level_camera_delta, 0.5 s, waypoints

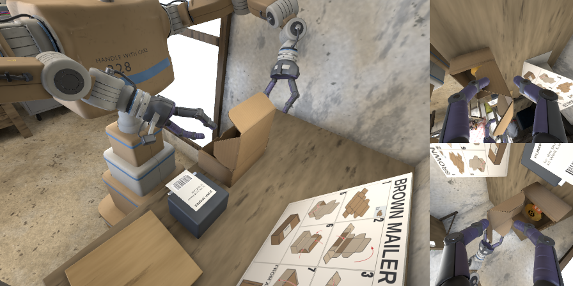R -5 306 399, 88 46 9, -46 81 37, 44, tips 0 -31 146, 0 30 146. L 228 333 581, -10 85 -52, 66 -34 -67, 43, tips 0 30 146, 0 -30 146. Base. Camera 1357, 4 65 76, 100 -7 0

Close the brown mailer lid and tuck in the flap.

R498508462516509537501t500500500i500500500 L500500500500500500499t500500500i500500500 B500500500
